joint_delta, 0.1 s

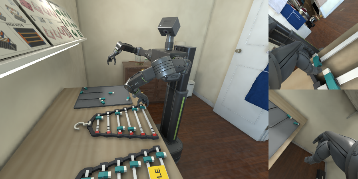R joints 144 93 -128 124 70 -79 47, 441 -403 223, 0 0 -100, 96 -26 0, 36, tips 13 6 105, 12 72 106, 5 36 62, -8 34 56, -18 33 50. L joints 104 35 -131 114 124 -73 -127, 325 166 29, -1 -1 -100, 99 -11 -1, 35, tips 13 -6 104, 12 -73 105, 5 -36 62, -8 -34 54, -18 -32 48. Torso joints 689. Base. Camera 674 857 523, -33 -84 -42, -94 35 4

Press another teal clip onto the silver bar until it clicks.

R500500500500500500500501t500500500i500500500m500500500r500500500l499500499 L501501500501500500500501t500500500i500499500m500500500r500500501l500500501 B500500500
